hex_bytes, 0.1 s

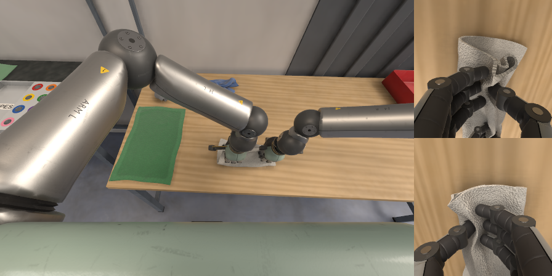R 255 653 341, 1 94 34, -5 35 -94, 8, tips 0 -18 144, 23 0 145, 0 7 147, -23 2 146. L 102 617 319, 1 96 29, 5 -29 95, 5, tips 0 16 144, 23 -2 145, 0 -8 147, -23 -2 146. Base. Head 0 57. Camera 1498, 0 84 54, 100 0 0

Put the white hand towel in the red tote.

87B805806800800800FF88008008008008008008008008008008008007817FD808800800800FF1800800800800800800800800800800800800800800800800800
